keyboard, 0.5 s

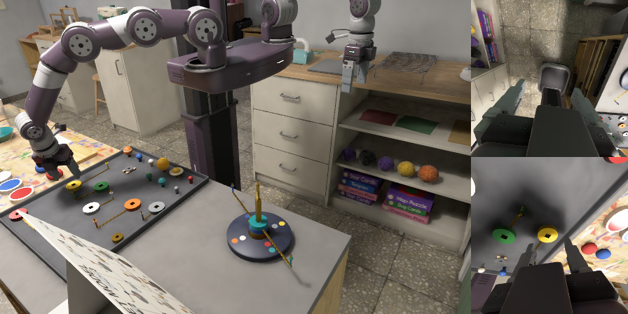R -585 557 868, -1 95 32, -100 1 -6, 58. L 351 338 971, 0 100 0, -67 0 -74, 94. Base. Camera 621, -3 51 86, 100 6 0

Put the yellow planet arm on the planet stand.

R> d2 f35 w1
